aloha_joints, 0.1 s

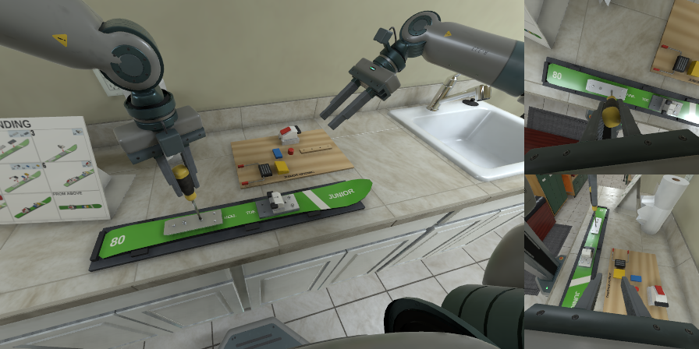R joints 110 66 -100 94 -45 78 -64, 577 -328 228, 0 66 -75, 100 -1 0, 44. L joints 139 21 -125 123 -55 59 102, 450 78 190, 0 1 -100, 41 -91 0, 29. Torso joints 711. Base. Head -14 46. Camera 133 -22 523, 67 -16 -72, -23 -97 0
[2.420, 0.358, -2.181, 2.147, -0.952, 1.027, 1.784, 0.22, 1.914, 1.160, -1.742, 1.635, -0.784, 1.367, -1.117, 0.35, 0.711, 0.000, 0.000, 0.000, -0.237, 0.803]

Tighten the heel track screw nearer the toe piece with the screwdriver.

[2.312, 0.419, -2.050, 2.151, -1.046, 1.140, 1.175, 0.00, 1.914, 1.160, -1.742, 1.634, -0.783, 1.368, -1.118, 0.35, 0.711, 0.000, 0.000, 0.000, -0.236, 0.800]
